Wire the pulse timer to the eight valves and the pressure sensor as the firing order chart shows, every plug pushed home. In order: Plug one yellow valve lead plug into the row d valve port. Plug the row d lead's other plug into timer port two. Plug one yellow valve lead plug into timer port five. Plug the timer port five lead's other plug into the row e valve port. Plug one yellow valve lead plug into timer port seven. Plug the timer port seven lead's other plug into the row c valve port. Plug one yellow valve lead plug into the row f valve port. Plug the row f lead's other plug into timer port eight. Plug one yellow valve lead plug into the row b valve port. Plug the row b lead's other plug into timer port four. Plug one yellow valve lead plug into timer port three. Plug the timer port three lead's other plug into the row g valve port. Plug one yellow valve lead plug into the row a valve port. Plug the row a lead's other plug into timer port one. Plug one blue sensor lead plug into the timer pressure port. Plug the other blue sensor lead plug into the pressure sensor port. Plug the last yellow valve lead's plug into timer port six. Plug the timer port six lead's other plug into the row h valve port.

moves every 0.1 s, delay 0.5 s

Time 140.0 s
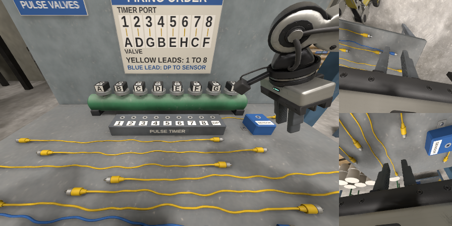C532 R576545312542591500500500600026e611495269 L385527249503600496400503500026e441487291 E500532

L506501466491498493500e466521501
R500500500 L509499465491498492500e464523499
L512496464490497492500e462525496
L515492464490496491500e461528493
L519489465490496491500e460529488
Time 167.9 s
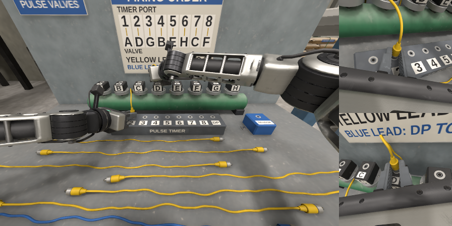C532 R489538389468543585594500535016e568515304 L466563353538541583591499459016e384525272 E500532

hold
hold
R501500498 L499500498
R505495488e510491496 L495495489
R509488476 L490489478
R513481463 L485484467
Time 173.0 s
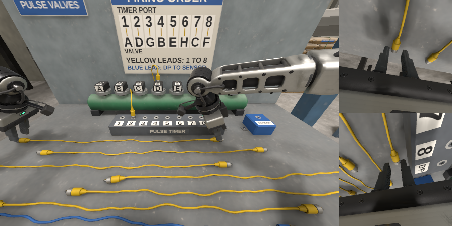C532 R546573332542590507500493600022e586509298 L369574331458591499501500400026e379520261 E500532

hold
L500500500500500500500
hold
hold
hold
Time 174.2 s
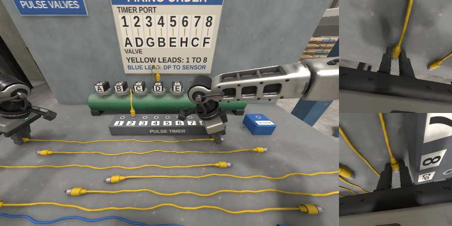C532 R546574332542591506501493600016e588509297 L369574331459591500501500400016e379520260 E500532

R514469506509509514500 L535470506509491485500
R515469507509509513500 L535470506509491486500
R515469507509509513500 L534469506509491486500e503489500
R514469507509509514500 L534468507509491486500
R514469507509509514500 L534468507509491486500
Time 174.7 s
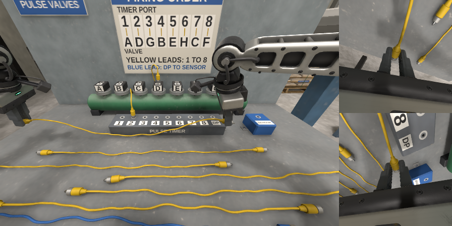C532 R552557334526596514514482597016e598504288 L382557333474596507514511402016e380516260 E500532

R515469507509509514500 L535469507509492486500
R515469508509509514500 L534469507509492485500
R515470511509509514500 L534470510509491485500
R515472516509509514500 L533472514509491486500
R515475522509509514500 L533475520509491486500
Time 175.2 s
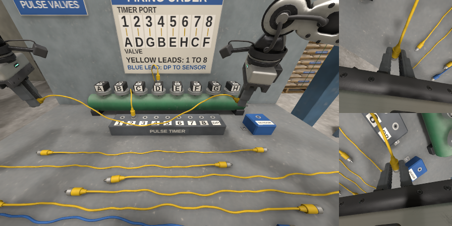C532 R560539338502596529538473588016e612505275 L402539337500597523536521409016e382511261 E500532

R515478529509509513500e503501496 L532478525509491486500e508491509
R514482536510509513500e500501501 L532483531509491486500e510491512
R514484542510509514500e497502506 L532485536510491486500e512493515
R511487545510509514500 L533488538510491486500
R504488545510509514500 L535490537510491486500
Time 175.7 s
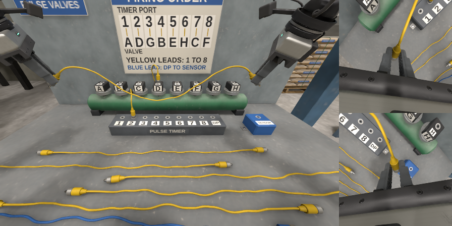C532 R568523345484588545559472575016e618507269 L421523343519590540556523421016e384507263 E500532

R489490541509509513500 L541496530509492486500
R474492535509508513500 L547502522509492487500
R458494524508507511500 L549508511508493490500
R449497514506506509500 L549513501506495492500e508495507
R444499508505505507500 L547516496505496493500e509494506
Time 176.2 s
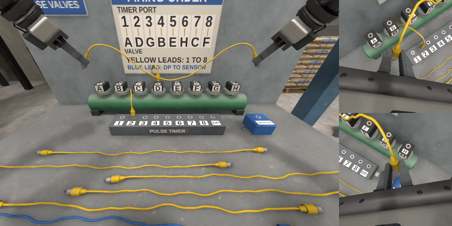C532 R575514363473575561576477561016e616508272 L436515359531576556573519434016e389504270 E500532

R443500507505504506500 L545516494505496493500e511494508
R444500506504504506500 L545516494504496493500
R445500506504504507500 L545516494504496493500
R445502506504504507500e473491516 L544518493504496493500
R447504507505504506500e471492516 L543521492504496493500
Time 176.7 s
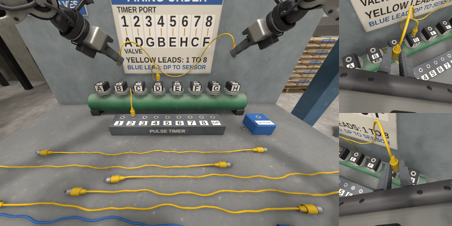C532 R557511379468558575588488546016e608507282 L463518368537559572584511447016e396502277 E500532

R453511508504503505500e472498516 L538529489504496494500
R462522510503503505500e477505515 L531538486503497495500
R476531511502502504500e485511513 L520545484502498497500
R487535510 L511547483501499498500
R495533509 L504542485
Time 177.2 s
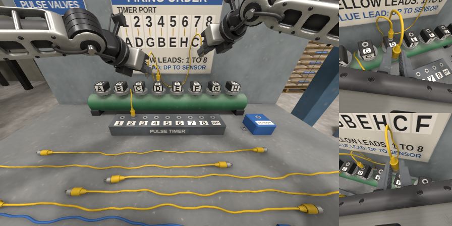C532 R527511383468548582592495539016e594502290 L487527365538548579589504454016e405501285 E500532

R499526507 L501533489e499519506
R500514503 L499518494
L500506498
hold
hold
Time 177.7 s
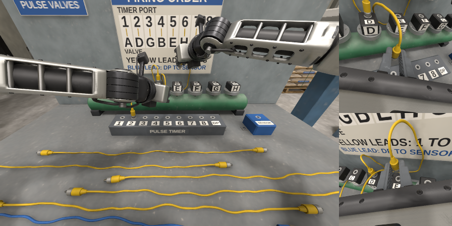C532 R512525388468543585594499535016e586508297 L499549356538543582591500458016e410512294 E500532

R498506500 L502506500
R495513499 L504512500501499500500
R495516499501500500500 L504514500
R498513500 L502512499
R500510500 L501510499
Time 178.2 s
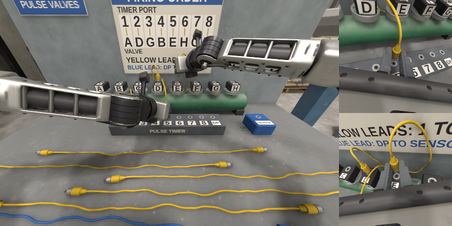C532 R512530389468543585594499535016e586510298 L499555354538543582591500458016e410515295 E500532

R500510500 L500510500
R500514501e500503501 L500513500e501504501
R500516501 L500516501e501505502
R500519501 L500519501e500506502
R500521501 L500521501
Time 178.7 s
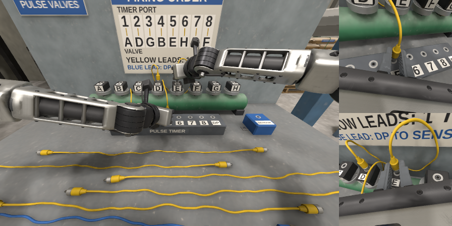C532 R511536389468541585594499535016e586513299 L501561354537541583591500459016e412519297 E500532

R500521501 L500517501
R500516501 L500516501
R500508501 L500508501
R500500501 L500500501
R500498501 L500499501
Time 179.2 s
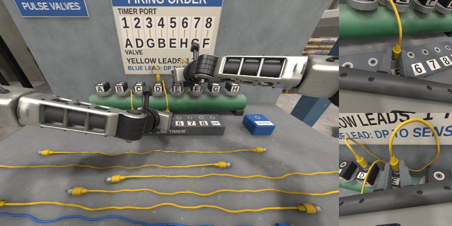C532 R511538390468539587594499535016e586514300 L501563355538539584591501459016e412521298 E500532

L500498500
hold
hold
R501498500500500500510 L500498500500500500510
hold
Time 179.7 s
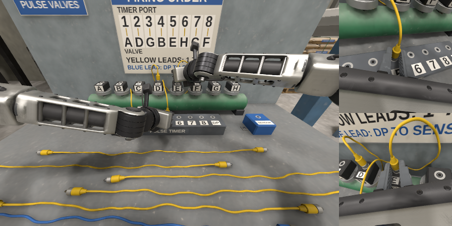C532 R511538389468542585594499535016e586513299 L501562354537542583591500459016e412520297 E500532

R500499500
hold
R502498494 L497498494
R506492483 L492493484e490493493
R511485471 L487486472e484489488
R514481461 L483481462e479487483
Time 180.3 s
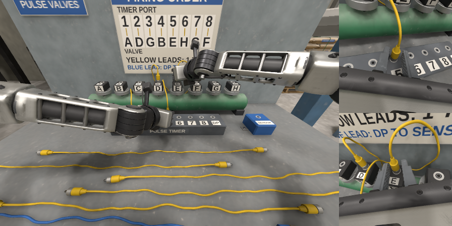C532 R511537389468542585594499535026e586513299 L501562354537542583591500459026e412520297 E500532

R517480456 L480479458e476486479
R519481454498499498500 L477479458499501502500e474485474
R521485458496496494500 L475484465497503505500e473486470
R522493465493493490500 L474492477494505508500e472488467
R522501473491492488500 L474499488493507511500e475492467
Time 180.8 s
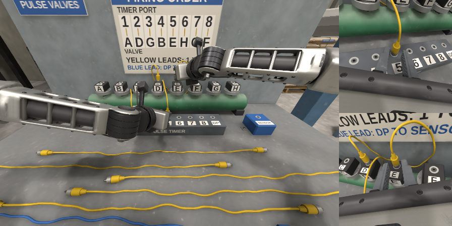C532 R514533380468542585594499535026e594510294 L497558346537542583591500459026e405516292 E500532

R522505478490491486500 L475503494492507512500e479495471
R521506481490490486500 L476503496492507511500e483497474
R521506482490491487500 L476503497492507511500
R521506482490491487500 L476503497493507511500
R520506481491491486500 L476503497493507511500
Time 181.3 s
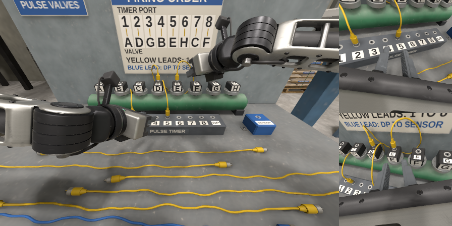C532 R524526360467548581591494540026e606505283 L485550329538548579589504455026e394510280 E500532

R521505481491491486500 L476503497493507511500
R521505481490490486500 L475503497492507512500
R522505482490490487500 L475503497492507512500
R522505482490491487500 L476503497493507511500
R521505482491491487500e501495494 L475503496493507511500e497499492
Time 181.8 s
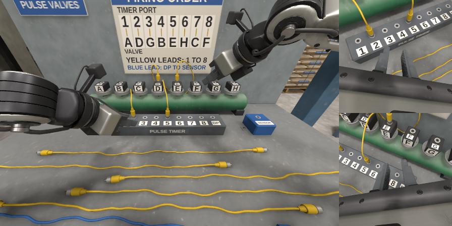C532 R536529349470571564579480559026e612504274 L471552326535567565579515441026e384510264 E500532

R521506482491491486500 L474502496492507512500
R521508483491491486500 L472502496492508513500
R520510485491491487500 L471503497492508513500
R519512486491492487500 L469503496491508514500
R517514488491492488500 L469502495491509514500
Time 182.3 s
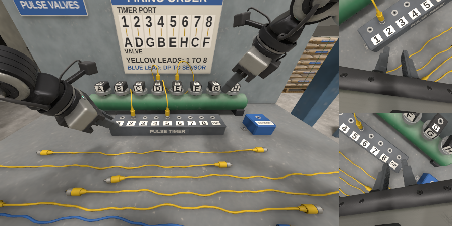C532 R548531338480587546561474575026e614503271 L458553324528581551567522429026e381511259 E500532

R515516490492492488500 L469502496491509514500
R514516491492492489500 L468502496491508514500
R513517492492493489500 L468502496490508514500e503493501
R513517492493493489500 L468501496491509514500e503495502
R513517492493493489500 L468500497491509514500e502496502
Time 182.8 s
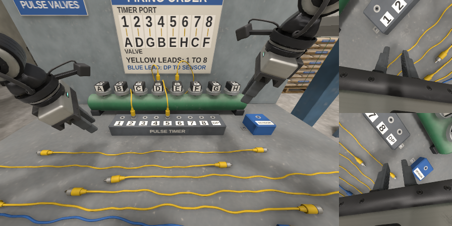C532 R557536331495595531543475587026e615502270 L444554322515592536552524418026e380511257 E500532

R513516493493493489500 L467501497491508514500
R513516493492493489500 L468501497491508515500
R513516493492493490500 L468501496491509515500
R512519493493492490500 L470504496491509514500
R511524493493492488500 L474512497491508514500
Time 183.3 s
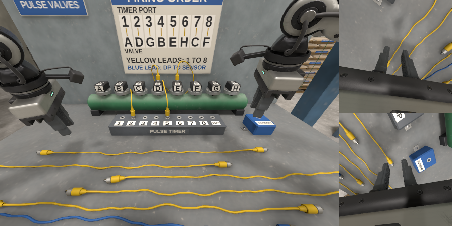C532 R566545325513598516523481595026e614504272 L425555320493598517530519406026e381510258 E500532

R508528495493492489500e493502510 L480519498492507513500
R505528498493494491500 L489523499494506510500
R503521499495496494500 L495520499496504506500
R501511499498498497500 L499510500498502503500
L500502500
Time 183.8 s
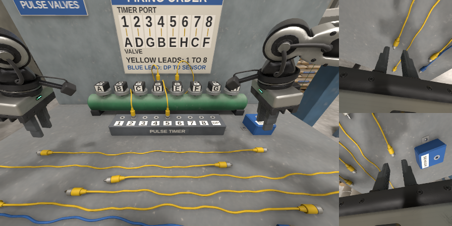C532 R572554322529596506509491599026e613505274 L410556318472596505512509401026e381510259 E500532

hold
hold
R504507501 L497508501
R507516501 L494517501
R508523501 L492524500
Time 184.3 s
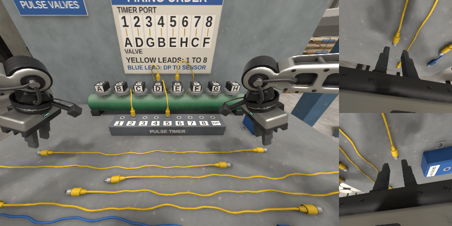C532 R575565320542591501498500600026e610507279 L404565317458591499502500400026e382511262 E500532

R507525501 L493526500501501499500
R505521500 L495522500
R502516500 L498516500
R500508500 L500508500
hold
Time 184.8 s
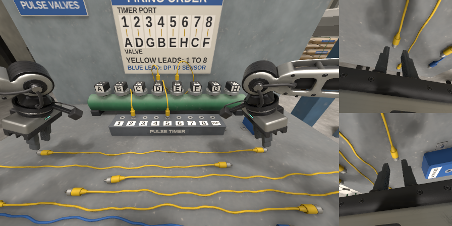C532 R576569321542591501498500600026e611509279 L403569318457590499502500400026e382512262 E500532

hold
R500500500500500500474 L500500500500500500474
hold
hold
hold
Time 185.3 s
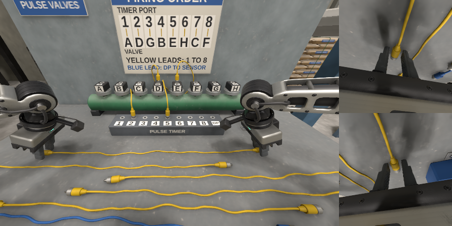C532 R578578321542591501498500600026e612513279 L401578318458591500502500400026e380516261 E500532

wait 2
R499486501 L501486501501499499500
R498472502501502502500 L502471503502498498500
R496462505504504506500 L505462506504496494500
R494461510507507510500e505487487 L509460511507493490500
R492463512508509513500 L511463514509491488500
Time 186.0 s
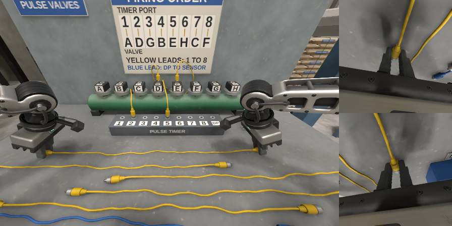C532 R578578321542591501498500600016e612513280 L401579318458591500502500400016e380516261 E500532

R491467513509509514500 L511467514509490487500
R491470514509509515500 L511469515510490486500
R491470514509509515500 L512469516510491486500
R491469514509509514500 L512469516510491486500
R490468514509509514500 L511469515510490486500
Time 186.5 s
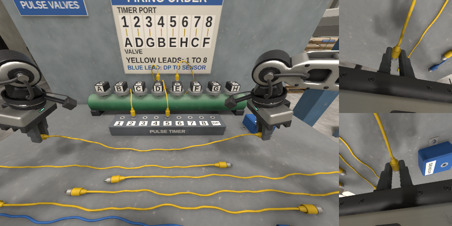C532 R575560325530595505508492599016e614507275 L404560322470595506512509401016e380513259 E500532

R491468514509509514500 L511468515510490486500
R491468514509509514500e501494493 L511468516510491487500
R491469514509509514500 L511468516510491487500
R491469515509509514500 L511468517510490486500e503492499
R492470518509509515500 L511470520510490486500
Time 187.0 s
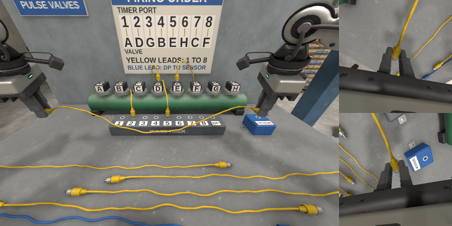C532 R571545331508598517526481595016e616506271 L410545329491598518531520407016e381511259 E500532

R492472521510509515500 L510472524510490486500
R492476526509509514500 L510476530510490486500
R492479530509509514500 L510479535510491486500
R492482535509509514500 L509483541511491487500
R492485538510510514500 L510485545511490487500
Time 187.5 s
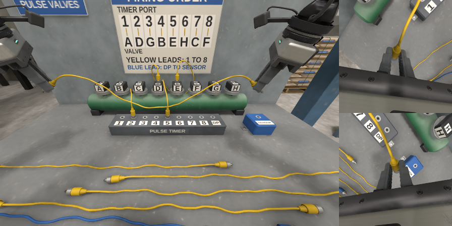C532 R566528339487593534547476585016e616503269 L416528338511593536553525419016e382507259 E500532

R489489537510510514500 L513487546510490486500
R485494534510509514500e495502508 L518488544510490486500e513496518
R477501526509509514500 L528491539511490487500e512495515
R469508516509509514500 L539493534511490487500
R462517505509508513500 L548495525510491488500
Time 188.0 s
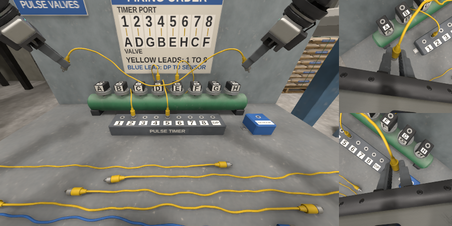C532 R561515357470579554569479570016e613503273 L421515359526578557574522436016e387504266 E500532

R457523497508507512500 L553498518509492489500
R456527491507507511500 L555501513508493489500
R457530488506506510500 L552505512507494490500
R463537485505505509500 L545512512506495492500e518492513
R471542484504504508500 L536520513505496494500e517495513
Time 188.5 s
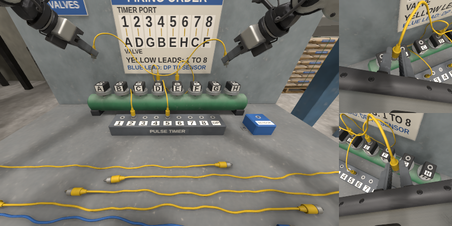C532 R548517368463560571583488554016e612506276 L438511378531559575588512454016e394502275 E500532

R481547483503503505500 L523529512503497495500e512503512
R490549483502502503500 L512536511
R496543485 L504534509501499499500
R499533488e505517501 L502526506
R501518493 L500515503
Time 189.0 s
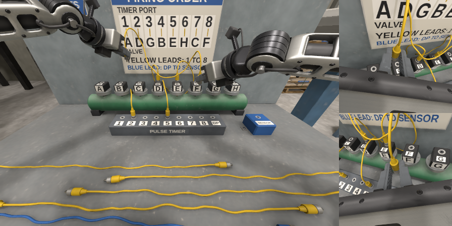C532 R528533363462546580589497545016e611509279 L462514385530546584593503464016e401499281 E500532

hold
R500501500
hold
hold
L500500500
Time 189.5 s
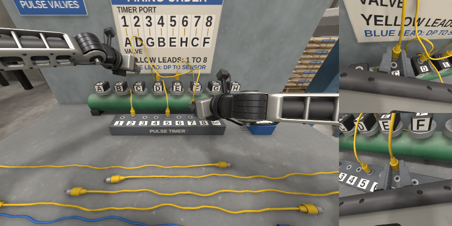C532 R524555355462542582590500543016e612521283 L467530390530542586594501467016e405503286 E500532

R499503500 L501504500
R497508499 L504510499500501499500
R496512499500499501500 L505514498
R498512499 L503513498
R500511499 L501511499
R500511500 L500510500
